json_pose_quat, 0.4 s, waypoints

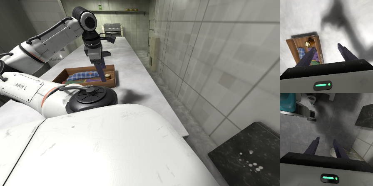R 320 -275 130, 0 0 -100, 100 0 0, 61. L 51 626 199, 3 31 -95, -9 -95 -31, 98. Base. Head 72 38. Camera 97 82 442, 24 75 -62, 95 -31 0
{"right": {"position": [0.320, -0.275, 0.130], "rotation": [0.001, 0.706, 0.709, 0.000], "gripper": 0.061}, "left": {"position": [0.051, 0.626, 0.199], "rotation": [0.159, -0.986, 0.046, -0.010], "gripper": 0.098}, "base": [0.000, 0.000, 0.000], "head": [1.257, 0.663]}

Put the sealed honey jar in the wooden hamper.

{"left": {"position": [0.057, 0.616, 0.199], "rotation": [0.156, -0.987, 0.049, -0.010]}}
